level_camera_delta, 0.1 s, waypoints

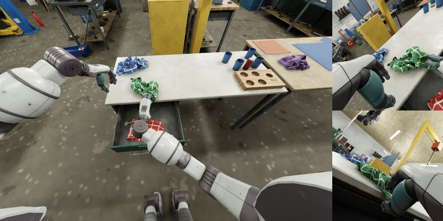R -125 644 488, 12 70 70, 11 -71 69, 35, tips 22 35 153, 30 92 155, 6 89 155. L -336 471 489, -1 100 0, -25 0 -97, 51, tips 21 -22 153, 30 -93 155, 6 -93 154. Base. Camera 1444, 0 84 55, 100 0 0

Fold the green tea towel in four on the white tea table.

R501495502500500500497t500504500i500500500m500500500 L500500499500500500501t500500500i500499500m500500499 B500500500
